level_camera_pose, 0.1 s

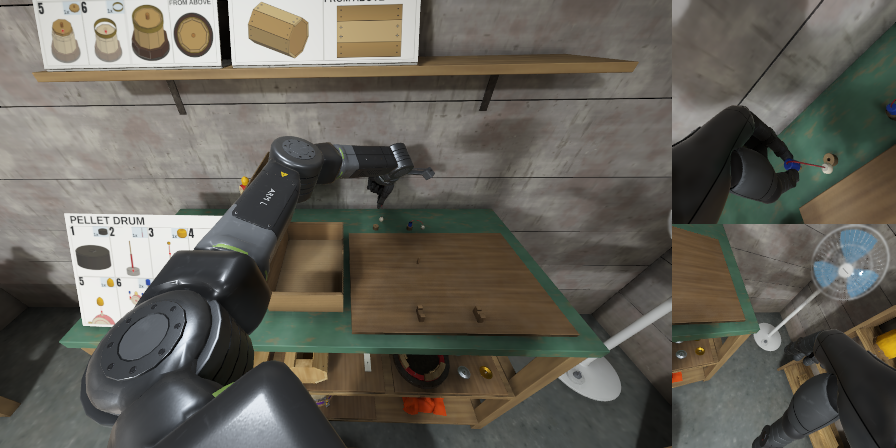R 440 326 46, 0 100 0, 74 0 67, 96, tips 15 -12 123, 21 106 124, 4 106 125, -13 107 122, -28 104 102. L 141 464 691, -18 98 -1, -6 -2 -100, 1, tips 15 -34 124, 17 -57 126, 6 -44 64, -10 -41 57, -22 -41 51. Base. Head 48 38. Camera 603, -1 63 78, 100 2 0
R610581262500600500574500567096t500500500i500500500m500500500r500500500l500500500 L535616423482598499494498400001t500500500i500500500m500500500r500500500l500500500 B500500500 E500500

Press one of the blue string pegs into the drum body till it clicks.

L535603417475597498492496400000t502488497i502513496m500499499
